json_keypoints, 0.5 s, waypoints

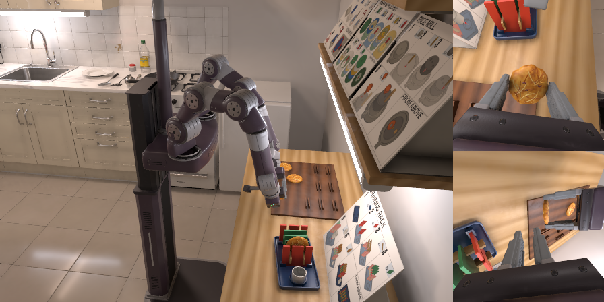R 419 -212 150, 16 60 -78, -15 80 58, 20. L 422 -95 93, 15 -61 -78, -98 4 -21, 69. Base. Camera 384 -1429 998, -11 88 -46, 99 13 0
{"right": {"points": [399.3, -283.6, 244.2, 421.8, -227.9, 138.4, 416.0, -195.5, 161.8]}, "left": {"points": [405.1, -21.5, 186.4, 379.2, -92.9, 83.5, 465.8, -96.6, 102.5]}, "base": [0.0, 0.0, 0.000]}

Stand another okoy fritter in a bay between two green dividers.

{"right": {"points": [379.9, -263.0, 229.4, 406.2, -193.3, 133.1, 399.4, -164.5, 160.6]}, "left": {"points": [396.2, -41.3, 183.7, 372.6, -125.8, 90.7, 457.8, -128.0, 112.8]}}
